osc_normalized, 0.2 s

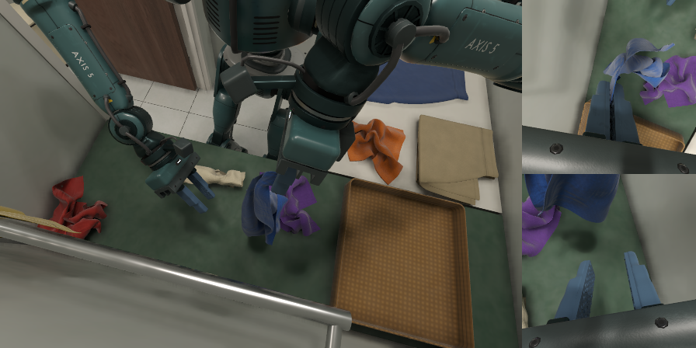R 497 88 1008, 23 73 -65, 89 11 44, 32. L 464 230 1221, 38 -5 -92, -91 -19 -37, 2. Base. Camera 577 235 1530, -34 -11 -93, -41 91 5

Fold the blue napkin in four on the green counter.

[0.007, -0.125, -0.031, 0.000, 0.000, 0.000, 0.41, 0.000, 0.000, 0.017, 0.000, 0.000, 0.000, 1.00, 0.000, 0.000, 0.000]
